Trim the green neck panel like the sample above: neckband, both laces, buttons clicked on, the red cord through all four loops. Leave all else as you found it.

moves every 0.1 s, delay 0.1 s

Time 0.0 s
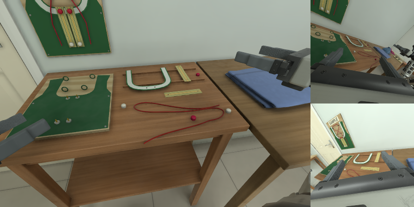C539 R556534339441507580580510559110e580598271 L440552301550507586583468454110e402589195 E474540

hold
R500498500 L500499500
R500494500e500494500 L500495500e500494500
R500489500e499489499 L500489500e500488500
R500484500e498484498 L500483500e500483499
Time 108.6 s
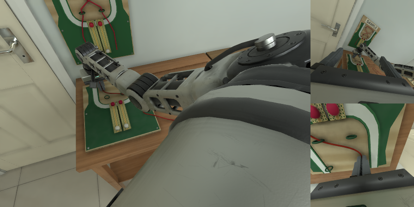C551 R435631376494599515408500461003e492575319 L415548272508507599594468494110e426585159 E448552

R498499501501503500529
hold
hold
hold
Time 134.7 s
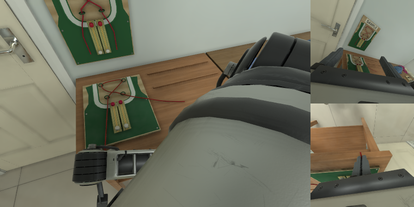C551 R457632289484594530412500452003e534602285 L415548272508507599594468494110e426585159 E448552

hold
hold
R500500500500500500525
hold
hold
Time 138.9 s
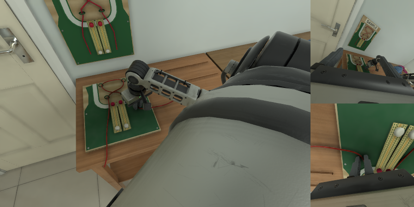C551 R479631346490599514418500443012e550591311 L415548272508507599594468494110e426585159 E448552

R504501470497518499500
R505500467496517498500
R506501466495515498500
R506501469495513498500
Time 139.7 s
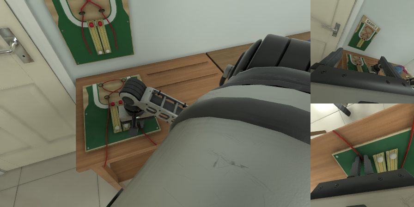C551 R483632324498600507402500478012e549597298 L415548272508507599594468494110e426585159 E448552

hold
hold
R500492503501499500518
R501483507502498500500
R505477516503496501500
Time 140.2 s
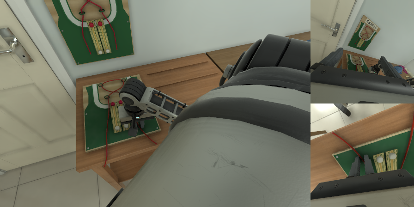C551 R483629325498600508403500477030e549597299 L415548272508507599594468494110e426585159 E448552

R510475525504494502500
R515478533505493502500e517486522
R519482539506493502500e527478529
R521484542506492502500e529476526
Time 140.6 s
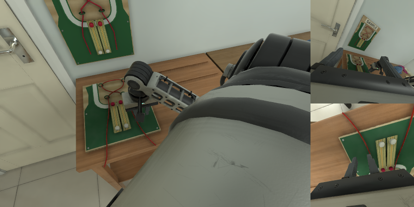C551 R488620337495599515405499469030e556591309 L415548272508507599594468494110e426585159 E448552

R521484543506492502500e525478518
R520484542506492502500
R519484540506493502500
R517487534505494502500
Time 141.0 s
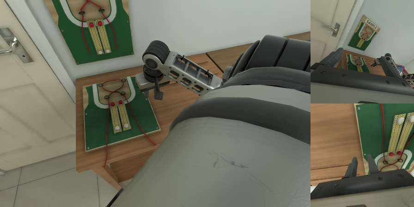C551 R495613353490597521409500459030e564584314 L415548272508507599594468494110e426585159 E448552

R513490527504495502500
R507495515
R502498505
hold
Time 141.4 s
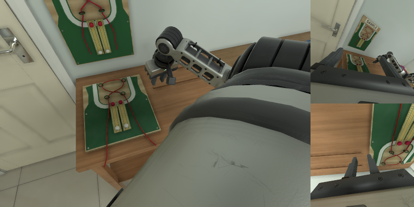C551 R501609365486596526412500452030e568579316 L415548272508507599594468494110e426585159 E448552

hold
hold
hold
hold
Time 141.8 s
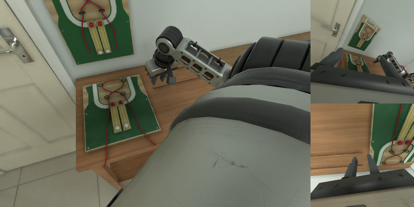C551 R501609365486596526412500452030e568579316 L415548272508507599594468494110e426585159 E448552

hold
hold
hold
hold
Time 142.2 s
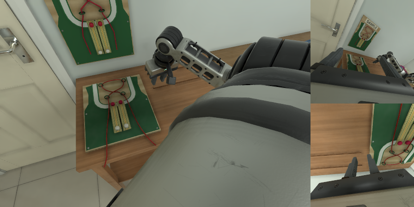C551 R501609365486596526412500453030e568579316 L415548272508507599594468494110e426585159 E448552

done
